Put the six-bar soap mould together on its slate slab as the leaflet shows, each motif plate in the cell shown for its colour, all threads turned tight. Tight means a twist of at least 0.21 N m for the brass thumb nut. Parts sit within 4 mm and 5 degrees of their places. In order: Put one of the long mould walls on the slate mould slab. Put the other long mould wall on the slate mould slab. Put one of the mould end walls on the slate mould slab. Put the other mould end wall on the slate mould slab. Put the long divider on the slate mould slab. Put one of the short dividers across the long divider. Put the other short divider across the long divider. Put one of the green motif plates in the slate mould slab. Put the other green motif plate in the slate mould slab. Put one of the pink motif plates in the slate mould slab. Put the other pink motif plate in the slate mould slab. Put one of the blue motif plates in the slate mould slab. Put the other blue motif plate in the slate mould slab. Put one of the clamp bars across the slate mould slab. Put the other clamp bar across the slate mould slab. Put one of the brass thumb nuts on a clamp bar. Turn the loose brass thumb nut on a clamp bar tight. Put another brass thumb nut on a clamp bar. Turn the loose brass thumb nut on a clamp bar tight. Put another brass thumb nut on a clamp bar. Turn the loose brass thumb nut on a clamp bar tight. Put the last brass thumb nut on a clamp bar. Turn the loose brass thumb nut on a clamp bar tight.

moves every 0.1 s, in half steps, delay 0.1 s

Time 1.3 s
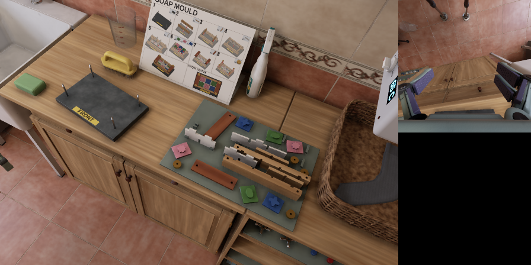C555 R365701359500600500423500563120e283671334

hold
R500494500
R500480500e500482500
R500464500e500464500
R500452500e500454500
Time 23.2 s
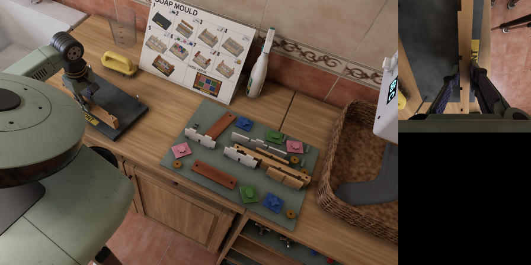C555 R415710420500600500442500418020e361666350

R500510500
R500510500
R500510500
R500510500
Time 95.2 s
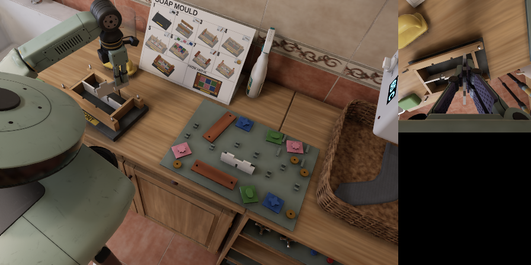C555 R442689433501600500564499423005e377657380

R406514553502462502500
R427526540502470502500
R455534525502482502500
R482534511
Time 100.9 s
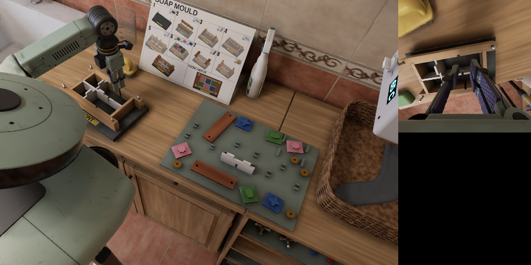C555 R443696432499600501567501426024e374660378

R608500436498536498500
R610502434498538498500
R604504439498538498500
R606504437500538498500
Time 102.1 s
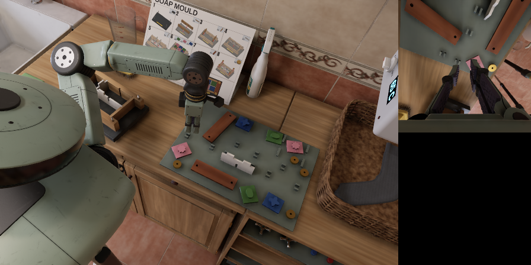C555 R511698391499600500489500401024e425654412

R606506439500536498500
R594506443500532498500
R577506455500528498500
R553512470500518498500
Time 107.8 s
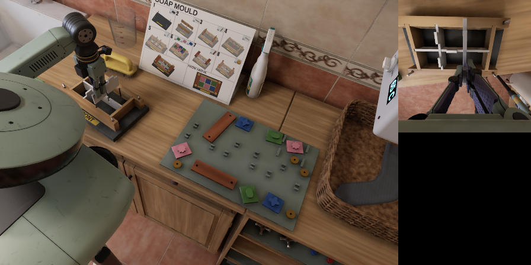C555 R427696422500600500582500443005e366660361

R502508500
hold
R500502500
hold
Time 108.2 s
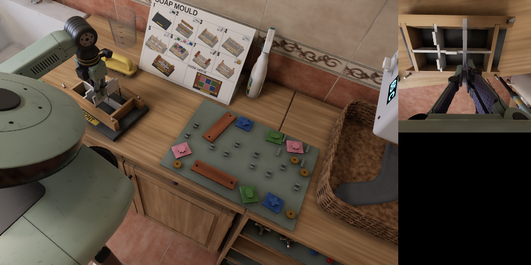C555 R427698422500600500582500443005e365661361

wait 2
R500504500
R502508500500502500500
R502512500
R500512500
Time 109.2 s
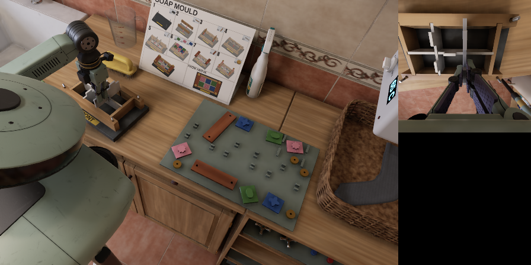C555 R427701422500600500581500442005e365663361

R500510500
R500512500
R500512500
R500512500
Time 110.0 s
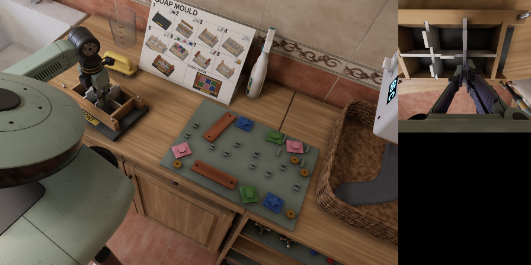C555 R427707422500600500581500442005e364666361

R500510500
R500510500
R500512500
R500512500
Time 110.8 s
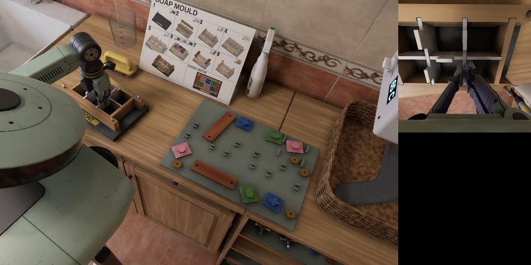C555 R427711422500600500581500442005e363668361

hold
hold
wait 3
R500500500500500500510
R500500500500500500508
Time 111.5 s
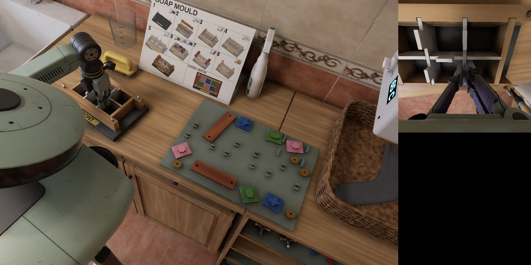C555 R427711422500600500581500442005e363668361

hold
hold
hold
hold
R500480500
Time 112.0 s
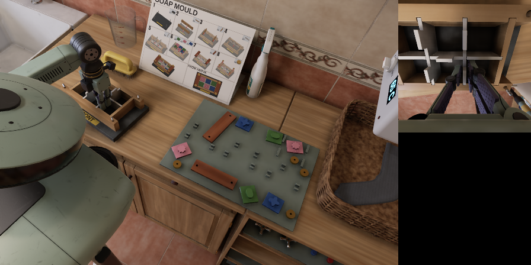C555 R427711422500600500581500442014e363668361

R504456500500502500522
R524438497500504500500
R552434492500510500500
R588454489500518500500
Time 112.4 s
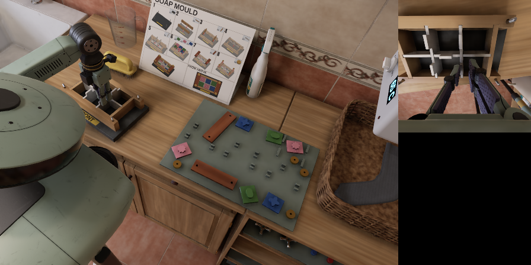C555 R431701422500600500580500440022e365664363

R614480486500526500500
R628494484500530500500e559478586
R627498482500528500500e565500600
R627502482498528498500e573502598
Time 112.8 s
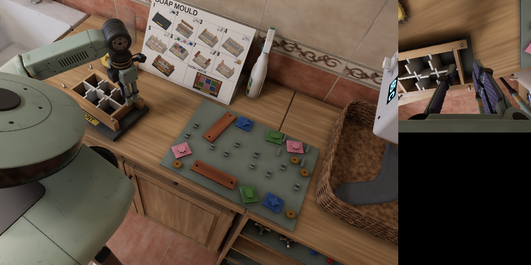C555 R456696419499600500567501426036e375656377

R628506484498530498500e583490585
R628508484500530498500
R626508484502530498500
R630508484500530498500e610498572
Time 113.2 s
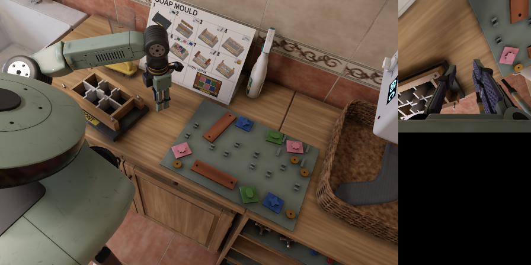C555 R483697415500600500549500413036e394654396

R626508484500528498500e616520574
R630510484500530498500e622518562
R630510484502530498500e625506544
R630510484502530498500
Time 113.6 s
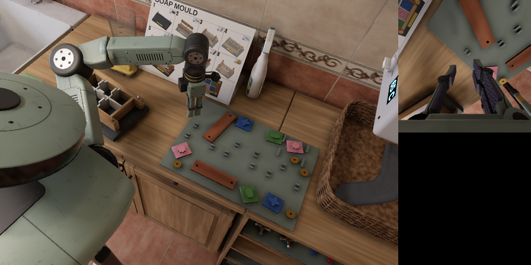C555 R511699411499600499529499404036e419655411

R628510484502530498500
R626512486500530498500
R626514486500530498500
R626518486502528498500
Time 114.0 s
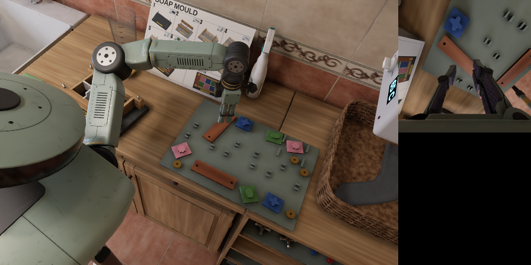C555 R539701407499600499506499400036e447656415

R626520486502528498500
R626524486502530498500
R624528486502530498500
R614528488502526498500
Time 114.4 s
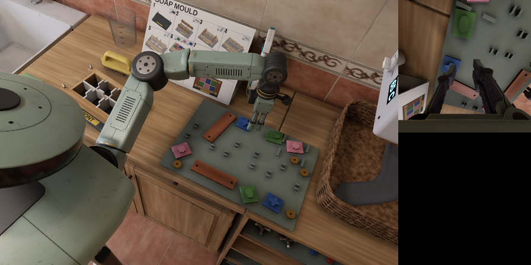C555 R566705404499600499484499401036e475660412

R598526491502524498500
R568528494502516496500
R540528499502508496500e531510483
R516522503e510504496
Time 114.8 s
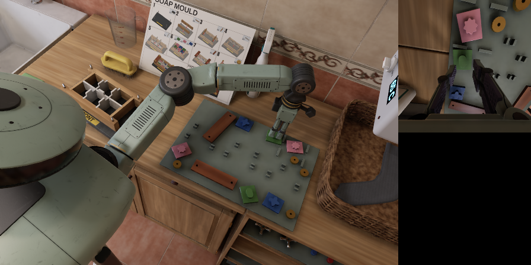C555 R585711401499600500470499405036e495665403

R504514504e500502502
hold
R498504502500500500500
hold
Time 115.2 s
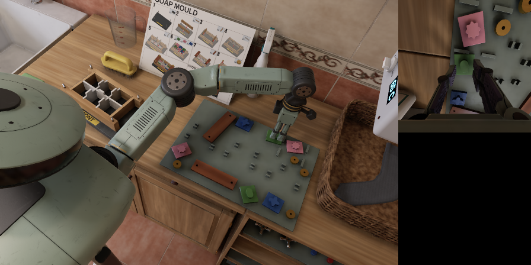C555 R586714401500600500469500405036e496666402

hold
hold
R498514502
R498526500
R498526500
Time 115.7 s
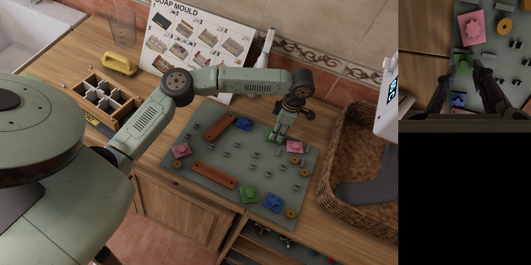C555 R585716401500600500469500405036e496666403

R500514500
R500506500
hold
R500500500
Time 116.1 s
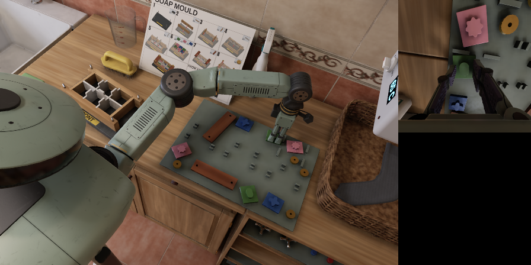C555 R585719401500600500469500405036e495668404

R500498500500500500464
hold
R500500500
hold
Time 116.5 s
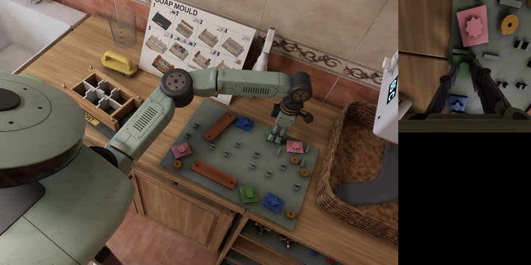C555 R585719401500600500469500405030e495668404

hold
hold
hold
hold
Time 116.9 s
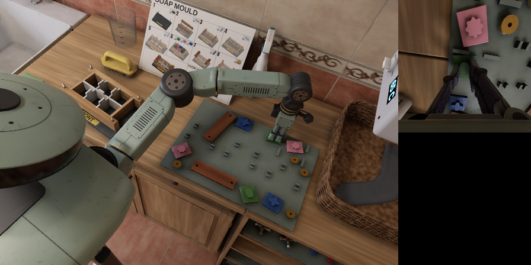C555 R585719401500600500469500405020e495668404

R496482500
R488462502
R458448509500502500500
R428448514500504500500
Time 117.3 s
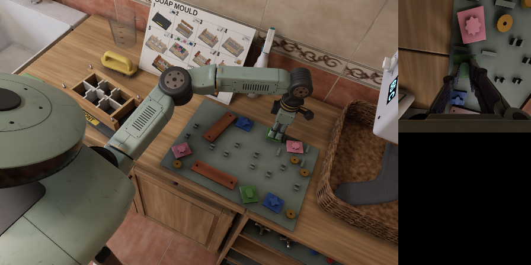C555 R583713402500600500469500405020e495666404

R405452519498506500500
R391456522498506502500
R387458524498506502500
R383462524498506502500
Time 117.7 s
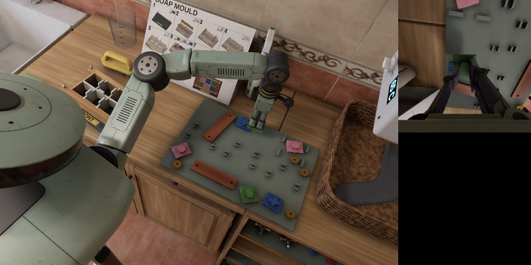C555 R562703406501600501465501406020e476659411

R381472524498506502500
R381484524500506502500
R379490524500506502500
R379490524498506502500
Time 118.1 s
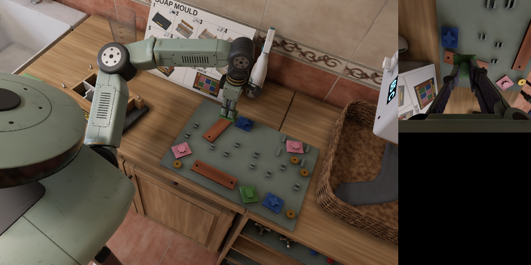C555 R536698411501600501461501408020e451656415

R379490524498506502500
R379492524498506502500
R379492524498506502500
R377492526498506502500
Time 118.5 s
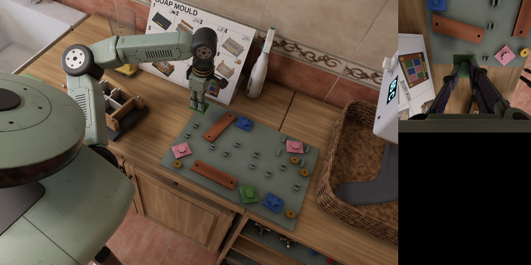C555 R510696416501600500457501410020e426658414

R379492524500506502500e397514463
R379494524500506502500e396498445
R381494524500506502500e402500441
R381494524498506502500e408494431
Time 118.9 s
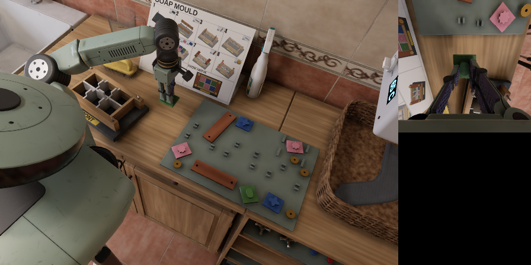C555 R484694422501600501453501412020e402661405

R379494524498506502500e414496427
R377496524500506502500e421492419
R379498524500506502500e432500424
R377500526500506502500e437502422
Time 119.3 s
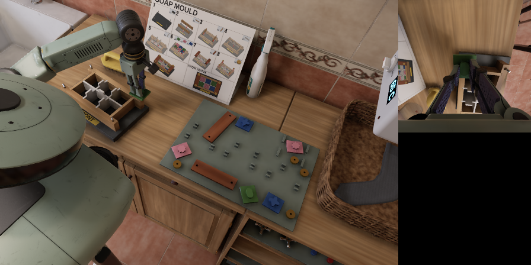C555 R458693427500600500449500414020e383660390

R381502524500506500500e448502426
R379502524500506500500e458494425
R381502524500504502500e466494433
R381504524500504502500e470506445
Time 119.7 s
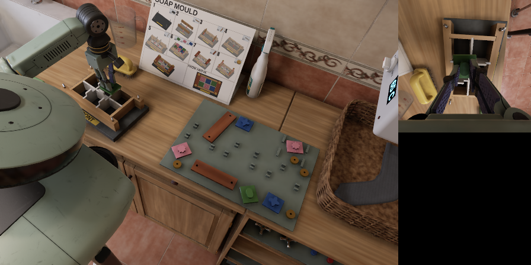C555 R435694431501600500445501416020e371661373

R395504521500506502500e477512461
R415506519e489492462
R440512514502502502500e493490470
R466518507e493500482
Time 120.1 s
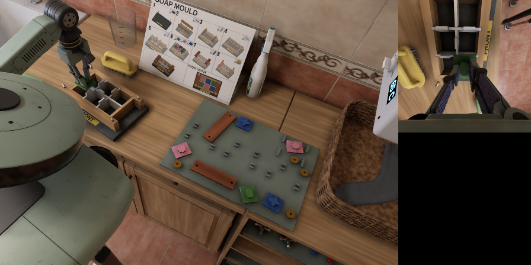C555 R410695436500600500443500418020e366661363

R488516502
R498512500
hold
hold
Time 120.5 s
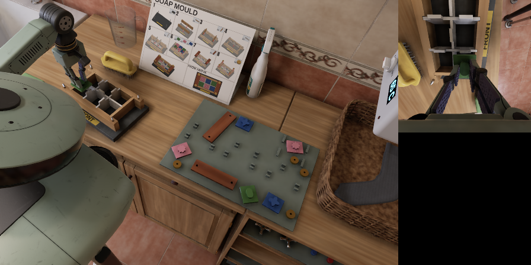C555 R407698437500600501442500418020e365662361

hold
R500504500
R500508500
R500510500
R500510500
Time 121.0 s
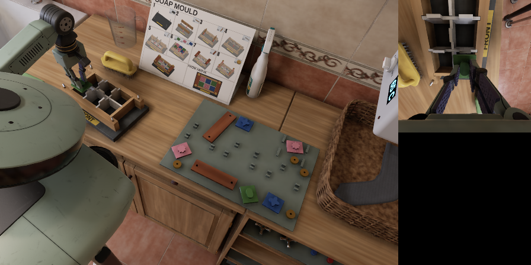C555 R407699437500600501442500418020e365662361

R500512500
R500512500
R500512500
R500512500
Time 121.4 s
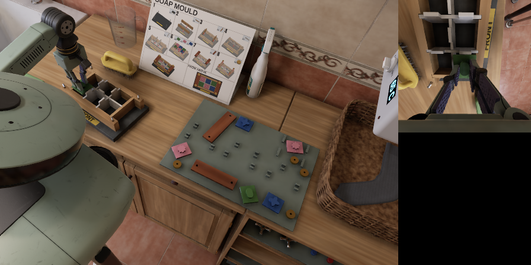C555 R407701437500600501442500418020e364663361

R500512500
R500510500
R500510500
R500510500
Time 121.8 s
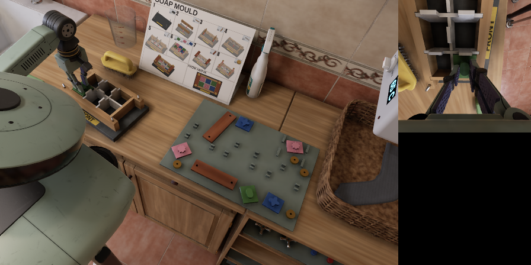C555 R407704437500600501442500418020e364665360

R500512500
R500512500
R500510500
R500510500
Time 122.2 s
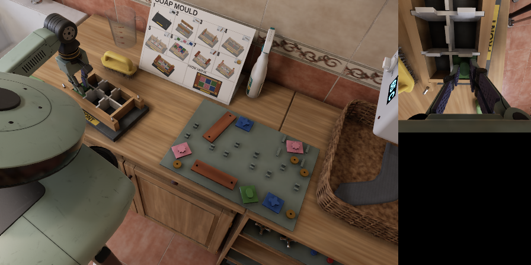C555 R407707437500600501442500418020e363666360

R500512500
R500512500
R500512498
R500510498
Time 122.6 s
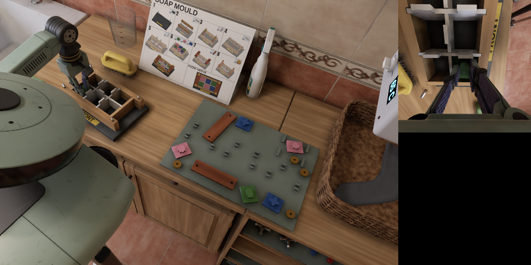C555 R407709437500600501442500418020e363667360

R500510500
R500510502
R500512500
R500512500
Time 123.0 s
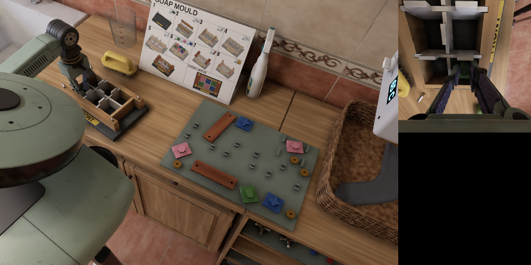C555 R407711437500600501442500418020e363668360

hold
R500502500
hold
hold
R500500500500500500510
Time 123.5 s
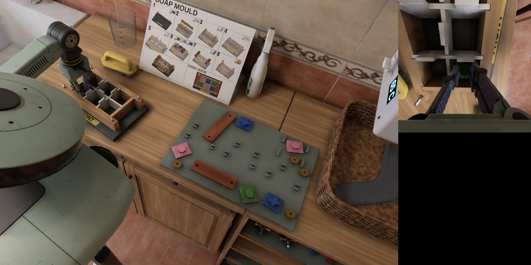C555 R407713437500600501442500418020e362669360

R500500500500500500503
hold
hold
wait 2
R500488500500500500494
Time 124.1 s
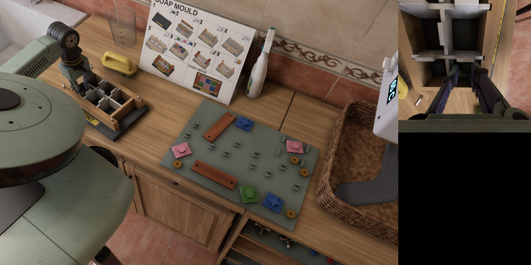C555 R407713437500600501442500418023e362669360

R500474500
R502452498
R508436494500502500519
R539440475500506500500
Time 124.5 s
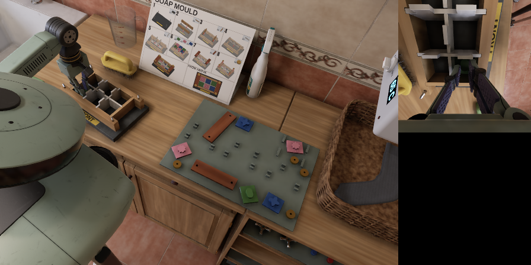C555 R407707437500600501442501418017e363667360

R577454455500510500500
R596474441498514502500e514468504
R604490437498516500500e514474510
R608496434498518498500e515486524
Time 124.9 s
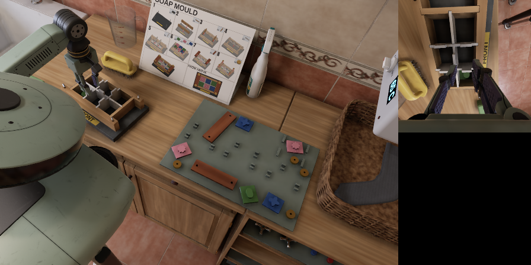C555 R421697428499600501437500423036e366660361

R608496432498518498500e517492535
R610498432500516500500e524498551
R610500432500516498500e530496559
R610504432498518498500e540500575
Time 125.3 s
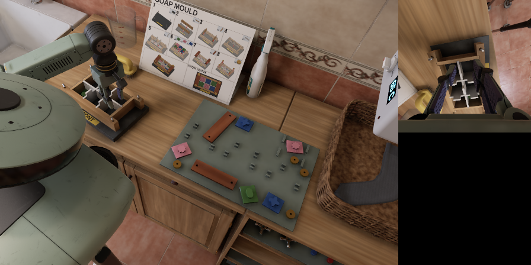C555 R444696414499600501427500431036e370657368

R608506432498518498500e551494578
R608510434498516498500e565500588
R610508432498516498500e579492587
R610508432498518498500e591484583
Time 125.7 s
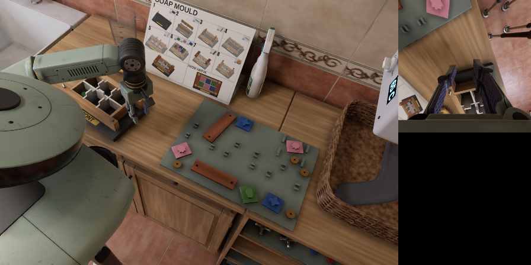C555 R468697399499600501419500441036e381655384

R608510432498518498500e607494589
R608510432498516498500e623508592
R610510432498516498500e641510583
R608510434500516498500e642504563
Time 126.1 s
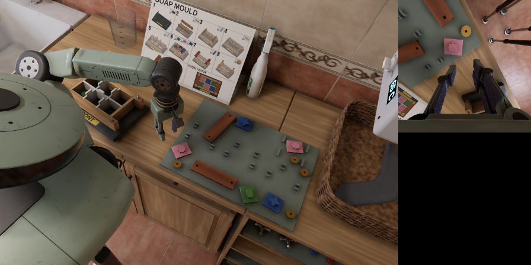C555 R488699386499600500413499451036e405653403

R610510432500518498500e654514553
R610512432500518498500e653510535
R608514432498516498500e653518521
R608516432498516498500e648516505
